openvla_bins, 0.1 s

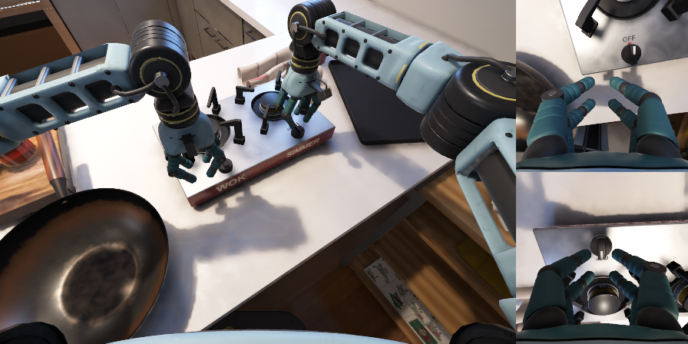R 96 -143 611, -1 61 79, -87 38 -31, 27, tips 18 -22 130, 19 21 131, -19 19 131, -19 -19 131. L -116 -9 466, 0 57 82, 94 -29 20, 19, tips 19 18 131, 19 -18 131, -19 -18 131, -19 17 131. Base. Head 0 55. Camera 523, 0 -57 -82

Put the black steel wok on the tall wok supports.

128 122 115 130 141 143 58 128 128 128 128 128 128 128 128 128 128 128 128 128 128 128 128 128 128 43 128 128 128 128 128 128 128 128 128 128 128 128 128 128 128 128 128
